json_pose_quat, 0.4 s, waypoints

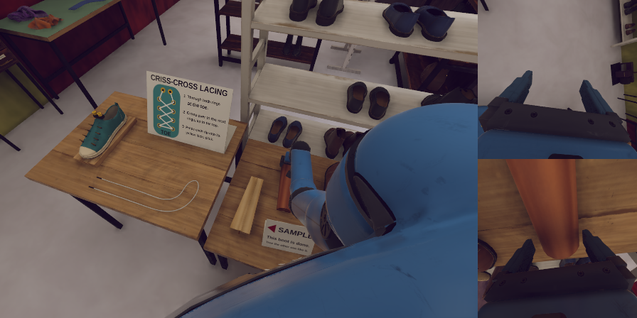R 471 -584 47, 21 -22 -95, 72 69 0, 94. L 200 646 268, 15 56 -82, 90 27 35, 94. Base. Head -32 54. Camera 92 -39 954, 50 -30 -81, -52 -85 0
{"right": {"position": [0.471, -0.584, 0.047], "rotation": [0.142, 0.388, 0.909, -0.060], "gripper": 0.094}, "left": {"position": [0.200, 0.646, 0.268], "rotation": [0.097, -0.533, -0.791, -0.286], "gripper": 0.094}, "base": [0.000, 0.000, 0.000], "head": [-0.551, 0.949]}

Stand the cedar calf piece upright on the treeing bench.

{"right": {"position": [0.471, -0.584, 0.017], "rotation": [0.143, 0.387, 0.909, -0.060]}}
